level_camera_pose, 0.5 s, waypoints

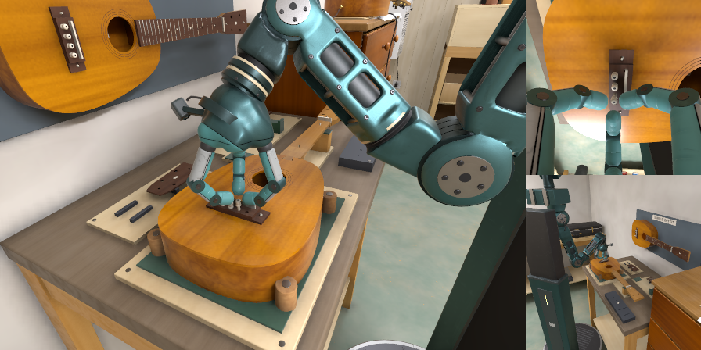R -40 242 351, -4 100 -4, 84 6 53, 16, tips 0 -16 136, 14 8 137, -14 8 136. Base. Camera 343, -1 50 87, 100 2 0
R490561338496600496584506553016t500500500i500500500m500500500 B500500500

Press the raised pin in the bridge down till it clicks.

R490560338499600499584502554008t500505501i496497500m504498500
